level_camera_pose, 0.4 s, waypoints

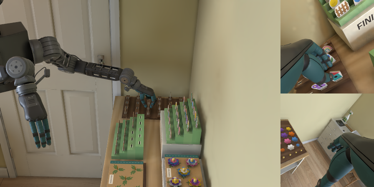R -317 688 860, 0 100 0, 48 0 -88, 96, tips 15 -12 123, 21 106 124, 4 106 125, -13 107 122. L 62 1071 1600, 12 99 -1, -99 12 5, 15, tips 15 -32 124, 24 -62 125, 7 -62 126, -10 -40 66. Base. Camera 1151, 1 53 85, 100 -1 0
R421672465500600500548500412096t500500500i500500500m500500500r500500500 L515768650512599499401512505015t500500500i500500500m500500500r500500500 B500500500

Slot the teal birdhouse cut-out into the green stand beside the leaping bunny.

L515774650512599499401512505004t500495500i500505500m500507500
